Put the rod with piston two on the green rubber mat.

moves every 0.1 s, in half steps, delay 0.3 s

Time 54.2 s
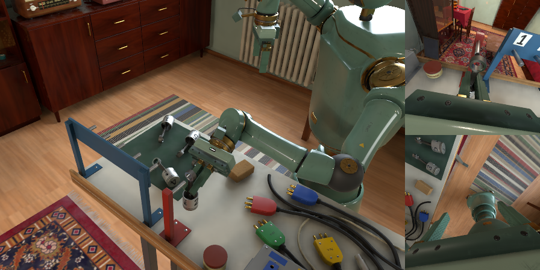C538 R550615494500600500494500600110e560564570 L497649387446543428420500560010e588634395

L497492545524474487500e462498539
L496492544525474489500e461498544
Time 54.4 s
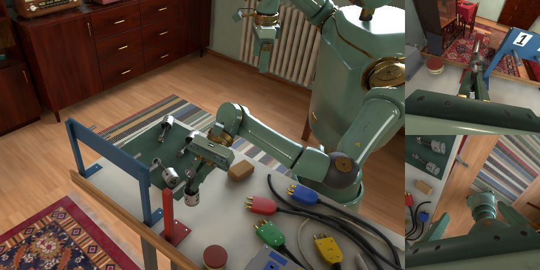C538 R550615494500600500494500600110e560564570 L497647390451549428417500556010e585635398

L493494544524474490500e465500546
L490494545523474492500e466496547
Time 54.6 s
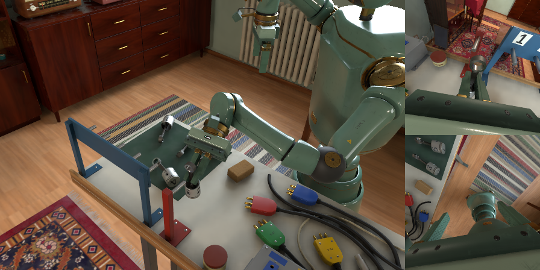C538 R550615495500600500494500600110e560564570 L497646394460557428412499548010e580635403

L487498545525474493500
L486498544525474496500
